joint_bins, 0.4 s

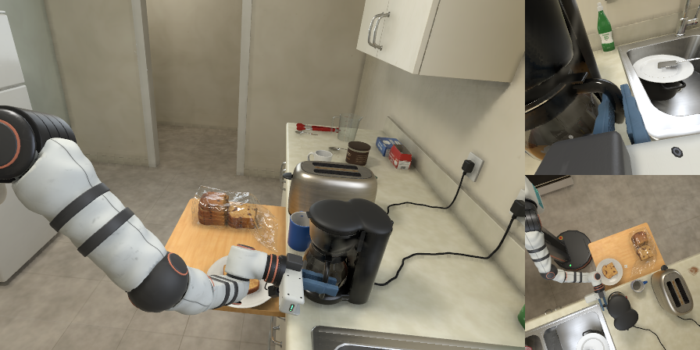R joints -24 46 65 -38 -66 123, 221 -669 135, -2 -98 -18, -100 0 9, 14. Torso joints 933. Camera -311 -512 667, 89 3 -45, 7 -100 7

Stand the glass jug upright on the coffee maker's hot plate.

120 128 142 129 118 132 0 128
